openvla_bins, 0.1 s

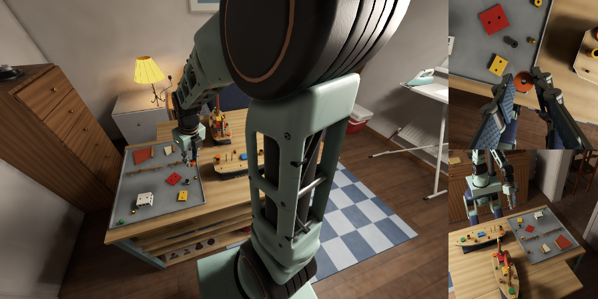R -137 43 641, -12 62 78, 70 -50 51, 27. Base. Head -16 45. Camera 1533, 0 -71 -71

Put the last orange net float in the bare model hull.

143 128 139 128 128 128 0 128 128 128 128 128
